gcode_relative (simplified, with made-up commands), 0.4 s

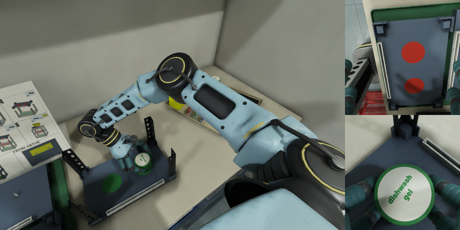R 403 -142 904, -51 -36 -78, -58 81 1, 49, tips 19 -31 130, 19 34 131, -19 32 131, -19 -29 131. L 333 399 1056, -1 -9 -100, 99 -17 0, 112, tips 19 66 131, 19 -66 131, -19 -66 131, -19 66 131. Base. Head -39 46. Camera 116 -49 1445, 54 -44 -72, -63 -78 0

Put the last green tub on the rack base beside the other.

T1 G91 G1 X-0.3 Y-0.5 Z-0.4 A0.0 B0.0 C0.0 S58.1
T1 M100 (thumb) 0.0 -4.3 1.1
T1 M100 (index) 0.0 0.4 0.1
T1 M100 (middle) 0.0 2.8 0.1
T1 M100 (ring) 0.0 -5.8 0.1
